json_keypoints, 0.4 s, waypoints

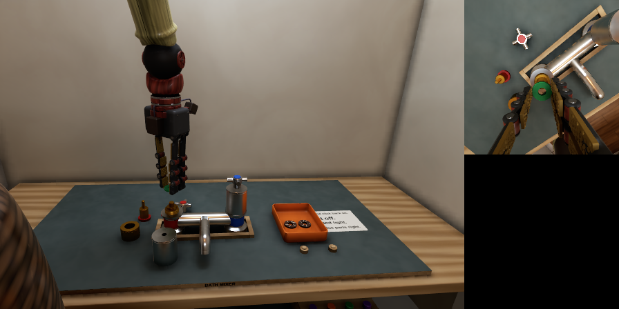R 586 -63 151, 1 0 -100, -39 -92 0, 30. Base. Camera -3 -287 448, 93 12 -34, 14 -99 3
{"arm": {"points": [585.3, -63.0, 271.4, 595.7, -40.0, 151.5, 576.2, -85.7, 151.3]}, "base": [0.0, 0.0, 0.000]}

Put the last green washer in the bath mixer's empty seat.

{"arm": {"points": [584.4, -62.8, 234.2, 589.0, -52.9, 114.2, 580.8, -72.3, 114.2]}, "base": [-0.1, 0.0, 0.000]}
